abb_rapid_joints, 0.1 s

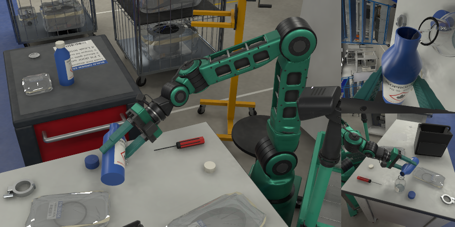R joints -32 -5 -9 125 -32 2 75, 699 331 1135, 44 77 -46, -29 -36 -89, 64. Camera 170 1099 1951, 32 -74 -59, -92 -39 0
MoveAbsJ [-31.7,-4.9,-8.9,125.0,-32.3,2.1,75.1], vmax, fine, tool0;
g_MoveTo 63.7;

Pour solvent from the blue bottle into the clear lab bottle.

MoveAbsJ [-33.9,-6.1,-5.4,123.7,-23.1,6.6,72.3], vmax, fine, tool0;
g_MoveTo 54.0;
